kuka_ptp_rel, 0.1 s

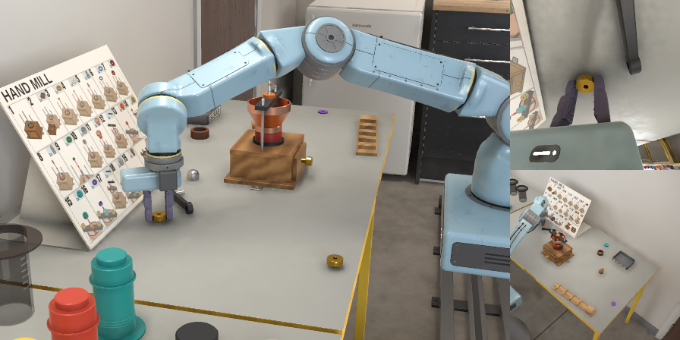R joints -12 69 37 52 -60 82 -102, 681 297 777, 0 -1 -100, -86 -51 1, 25. Torso joints 428. Base. Camera 230 1432 1312, 23 -91 -35, -97 -25 2

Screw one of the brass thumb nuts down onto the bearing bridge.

PTP_REL {A1 -0.01, A2 -0.08, A3 -0.01, A4 -0.03, A5 0.02, A6 0.12, A7 -0.08}
GRIP(0.0)
